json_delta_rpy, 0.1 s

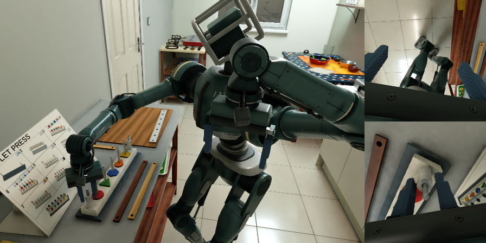R 577 -61 93, 1 1 -100, 100 -9 1, 30. L 336 351 424, 0 0 -100, 50 -86 0, 110. Base. Camera 691 660 740, -51 -73 -47, -83 56 3

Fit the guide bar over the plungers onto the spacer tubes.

{"right": {"position": {"x": -4.2, "y": -4.0, "z": 18.0}, "rotation": {"roll": 0.0, "pitch": 0.0, "yaw": -2.0}}}
